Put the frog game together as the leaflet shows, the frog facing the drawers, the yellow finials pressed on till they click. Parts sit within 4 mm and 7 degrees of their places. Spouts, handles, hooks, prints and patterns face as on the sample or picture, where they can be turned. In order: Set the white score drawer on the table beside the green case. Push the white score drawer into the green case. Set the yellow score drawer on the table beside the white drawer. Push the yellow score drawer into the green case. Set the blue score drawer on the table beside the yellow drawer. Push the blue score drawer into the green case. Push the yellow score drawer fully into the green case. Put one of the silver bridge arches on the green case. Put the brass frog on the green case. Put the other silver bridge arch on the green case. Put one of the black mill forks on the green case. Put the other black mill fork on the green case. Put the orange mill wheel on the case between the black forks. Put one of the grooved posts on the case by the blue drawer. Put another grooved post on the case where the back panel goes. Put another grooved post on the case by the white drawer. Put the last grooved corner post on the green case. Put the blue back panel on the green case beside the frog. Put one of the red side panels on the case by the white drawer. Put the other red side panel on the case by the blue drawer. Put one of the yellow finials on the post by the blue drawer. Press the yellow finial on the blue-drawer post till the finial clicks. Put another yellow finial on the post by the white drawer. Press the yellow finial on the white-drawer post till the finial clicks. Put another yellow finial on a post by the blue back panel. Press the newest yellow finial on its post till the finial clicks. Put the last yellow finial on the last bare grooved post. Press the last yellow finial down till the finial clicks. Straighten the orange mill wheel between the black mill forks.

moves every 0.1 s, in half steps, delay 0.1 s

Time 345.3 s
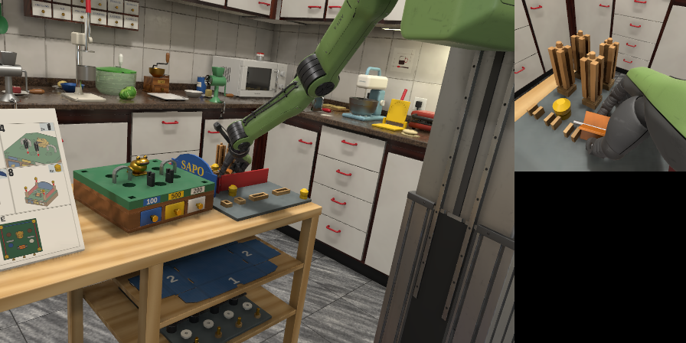C517 R486602577458587527555500584017t515525624i515570625m507543574r490540566e541512518

Rt500503500i500496500
Rt500504500i500496500
Ri500496500
Rt500504500i500496500
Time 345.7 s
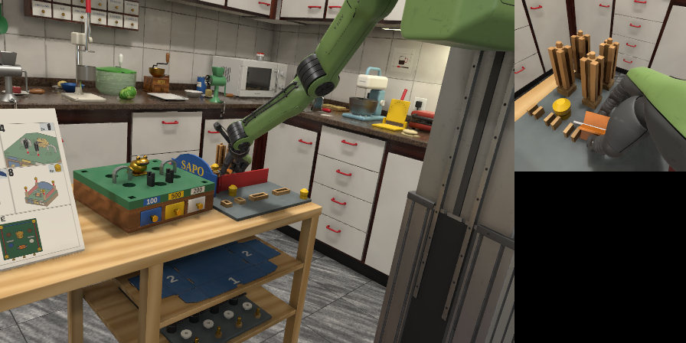C517 R486602577458587527555500584011t515528624i516565625m507543574r490540566e541512518

Rt500503500i500496500
Rt500504500i500496500
Rt500504500i501495500
Rt500499500i500499500
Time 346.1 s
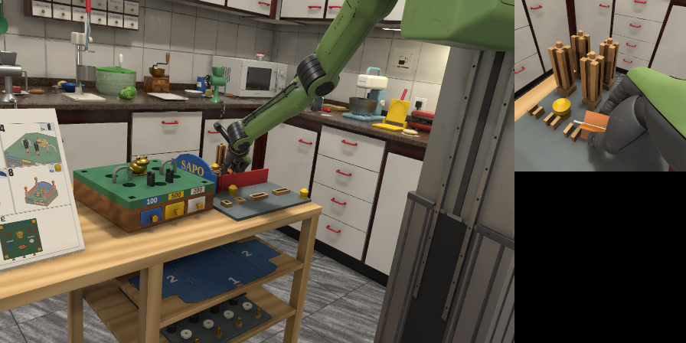C517 R486602577458587527555500584005t515532624i516561625m507543574r490540566e541512518

Rt500504499i500496499r500501499
Rt501509497i501492497m500500497r500500497
Rt501512496i502490496
Rm500500497r500500497
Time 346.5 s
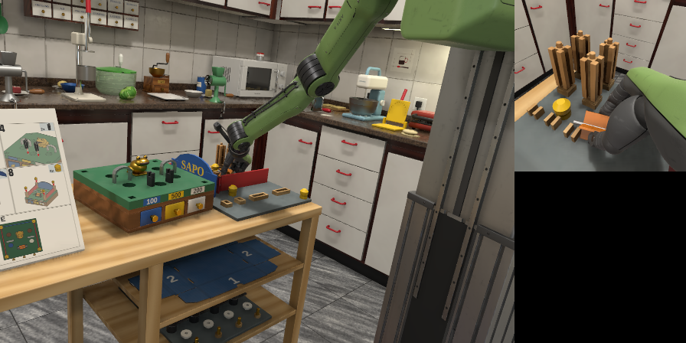C517 R486602577458587527555500584003t515533624i516559625m507543573r490540565e541512518

Rt501510497i502491497m500500497r500500497
Rt500506499i500494499m500500497r500500497
Rt500503500i500497500m500500497r500500497
Rm500500497r500501498
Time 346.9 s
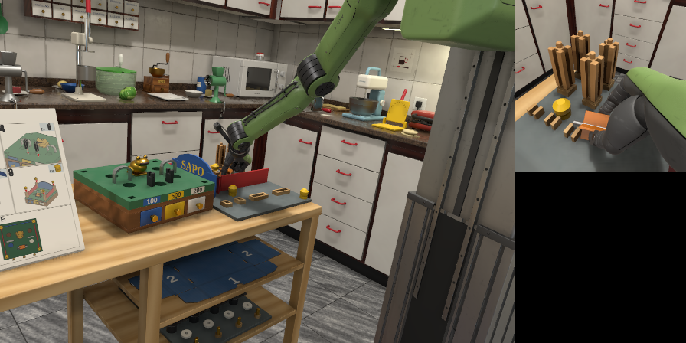C517 R486602577458587527555500584002t515534624i517558625m507544569r490540561e541512518

Rt501504499m500501498
Rr500502499
Rt501505498i500495498
R501500498
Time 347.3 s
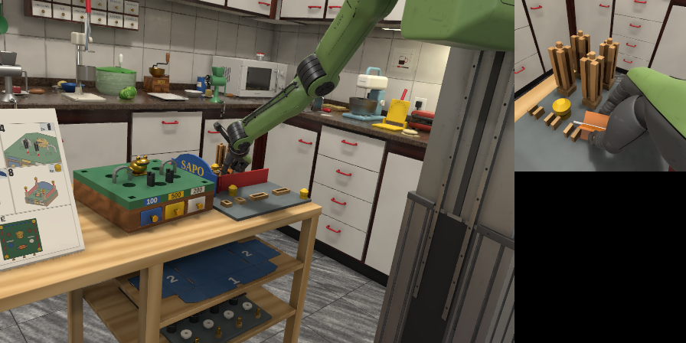C517 R486602577458587527555500584003t515533624i516559625m507544566r490541559e541512518

hold
Rt501506499
hold
Rm500500499
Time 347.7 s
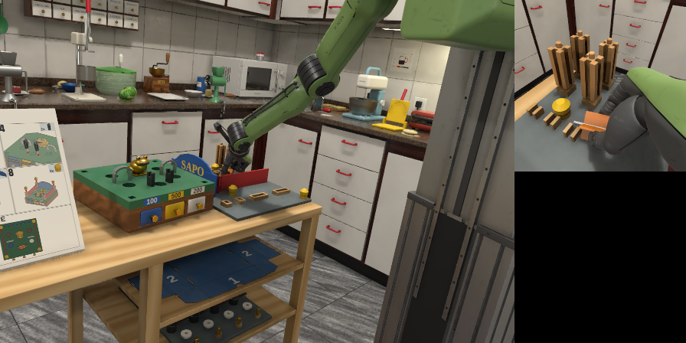C517 R486602577458587527555500584003t515534624i516558625m507545566r490542558e541512518

Rt500503499i500497499
Rt500500499i500499500m500500501
Rt500498500i500501500m500500501
Rt500497500i500502500
Ri500502500
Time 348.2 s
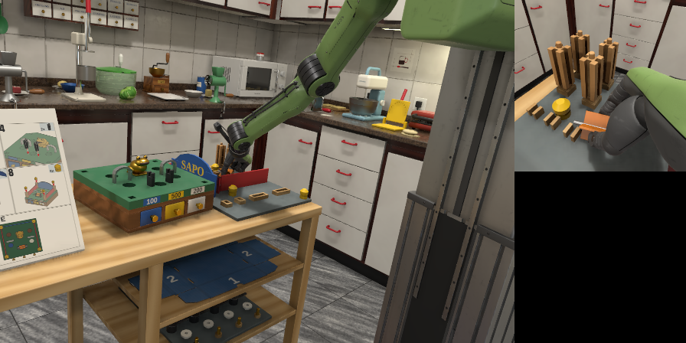C517 R486602577458587527555500584004t515532624i516559625m507545566r490542558e541512518

hold
hold
hold
hold
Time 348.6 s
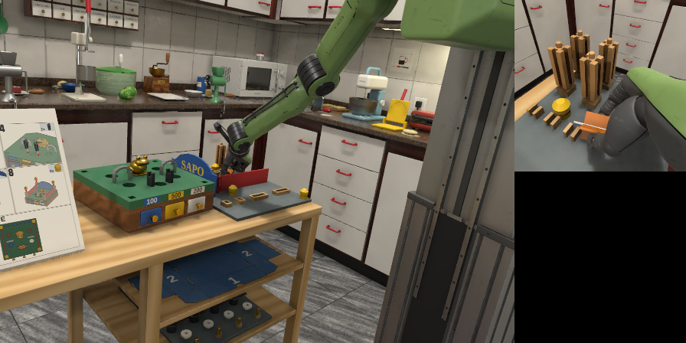C517 R486602577458587527555500584007t515530624i516561625m507545567r490542558e541512518

Rt500504501i500497501m499499508r500498508
hold
Ri500495500
Rt500503499i500496498m500500501r500500501
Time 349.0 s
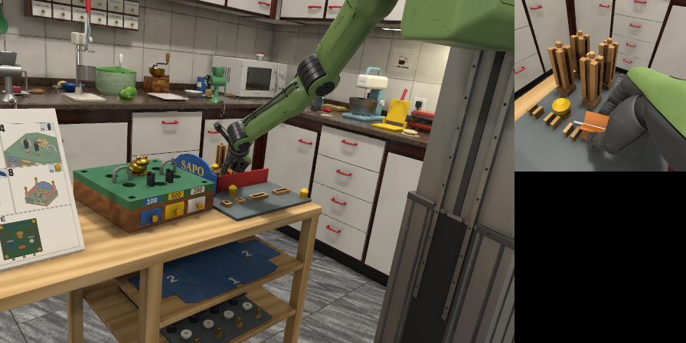C517 R486602577458587527555500584005t515532625i516561626m506543573r490540564e541512518

Rt500508497i501492497m500500498r500500498
Rt501512496i502489496m500500497r500500497
Rm500500497r500500497
Rm500500497r500500497
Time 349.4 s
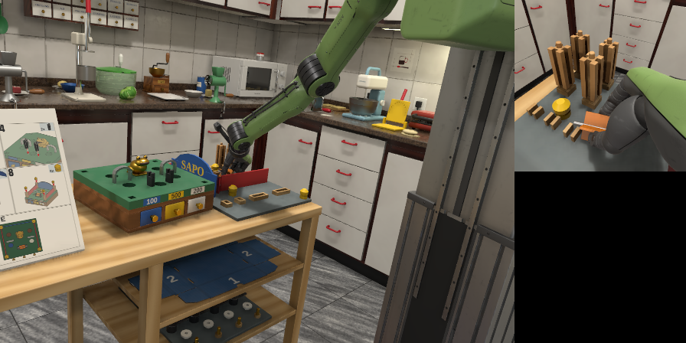C517 R486602577458587527555500584002t515533624i516558625m506544573r490540564e541512518

Rt501510497m500500497r500500497
Rm500500497r500500497
hold
R500496500m500500497r500501497
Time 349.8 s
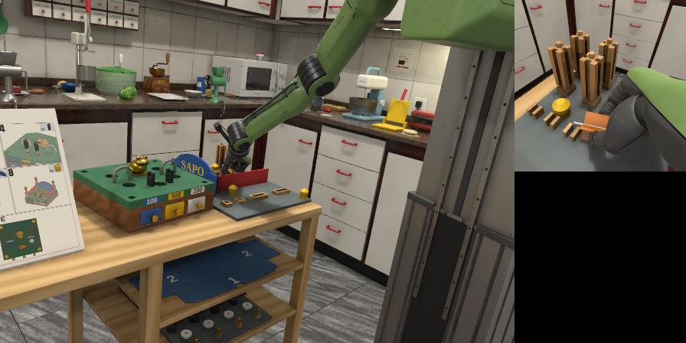C517 R486602577458587527555500584002t515534624i516558625m506544569r490540560e541512518

R500488500504500500500
R500476500506500501500
R501464498508498502500m500500497r500501498
R501452498511498504500
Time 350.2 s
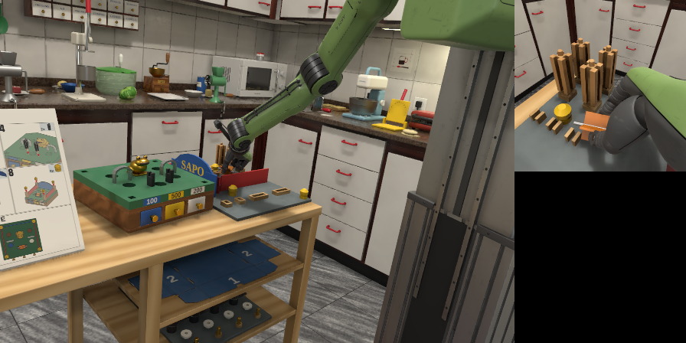C517 R486598577458586530555498584002t515534624i516558625m506544566r490541557e543511520

R501436498514496503500
R495424502516492504500m500501498r499501499
R483420506515484506500
R469422510513476505500
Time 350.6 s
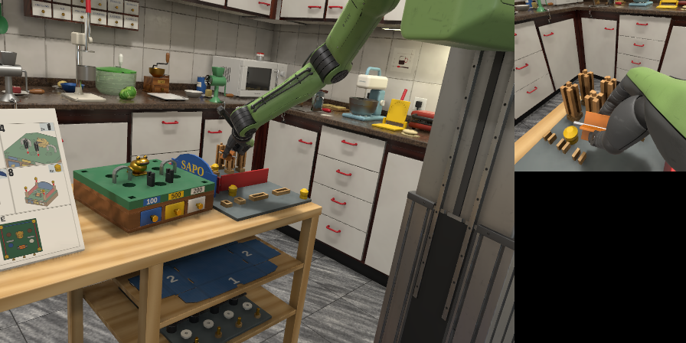C517 R485584578453581536551491586002t515534624i516558625m506545563r490543556e550504529

R461434508510470503500
R458446502504468500500
R458456493504466497500
R460460485502466497500
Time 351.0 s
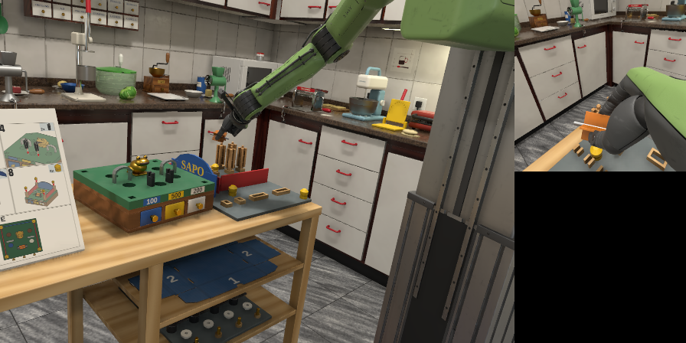C517 R476570579445578529531487594003t515534624i516558625m506545562r489543555e550490539

R465466476500466496500
R467472468501468494500
R470480463499470493500
R476486461498470492500
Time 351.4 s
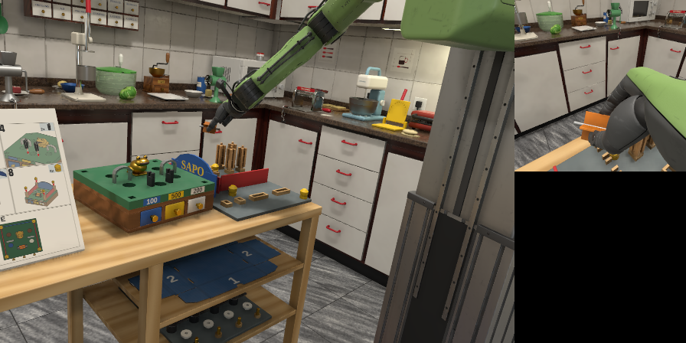C517 R468564572443581516506486599003t515534624i516558625m506545562r489543555e546479544

R483492461498472492500
R489496462498476492500
R492498466498480492500
R496498475498486495500e481478501
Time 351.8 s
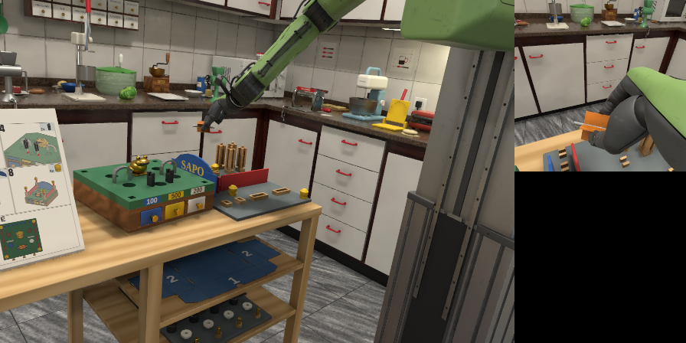C517 R465562564447585503487488598003t515534624i516558625m506545562r489543555e541471545

R499500486e488486500
R500500496498498499500e493496501
Re499498502
hold
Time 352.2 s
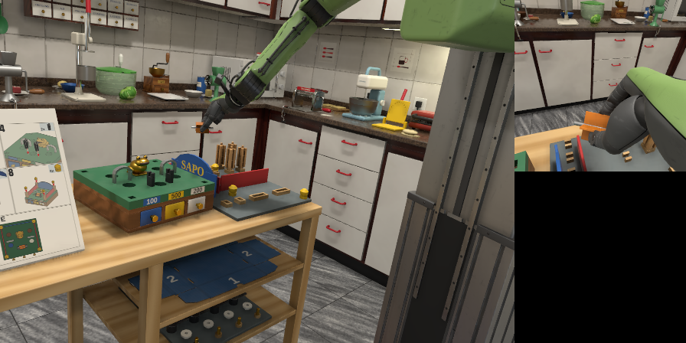C517 R465562561449586500482489598003t515534624i516558625m506545562r489543555e539468545

Rt502510497 B499500502
B495500510
B488500523
R499498497 B480499536
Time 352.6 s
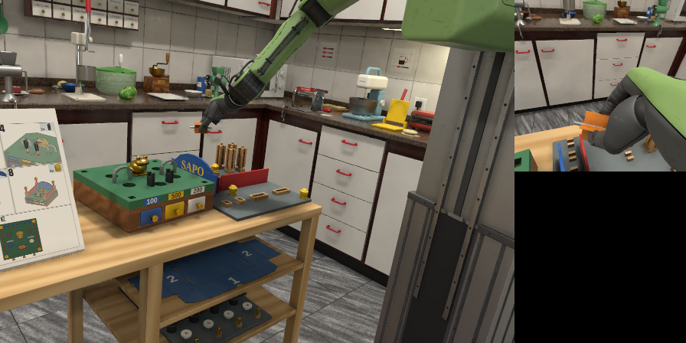C517 R463562559449586499479489597003t516534624i516558625m506545562r489543555e538468545

B474499547
B469499555
R503500500500500500500 B466498563
B463498571
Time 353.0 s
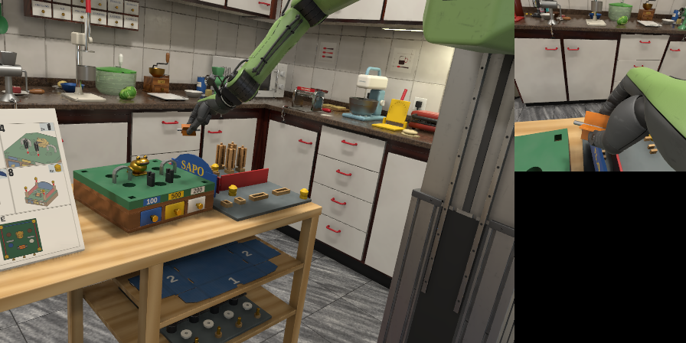C517 R456562542449586491465489593003t516534624i516558625m506545562r489543555e533468541

R498500499 B461498574
B461498573
B463497572
B466498567
